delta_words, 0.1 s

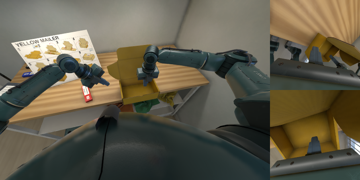R 64 433 365, -4 100 5, 99 3 17, 0. L -162 397 340, 47 85 24, 67 -52 53, 0. Base. Head -13 54. Camera 1303, 0 81 59, 100 0 0

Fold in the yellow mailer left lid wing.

R left 9 down 39 away 20 tipnear 3 ccw 1 tipright 2 open 1 L left 11 down 2 away 52 tipaway 1 ccw 5 tipright 2 open 1 B500500500
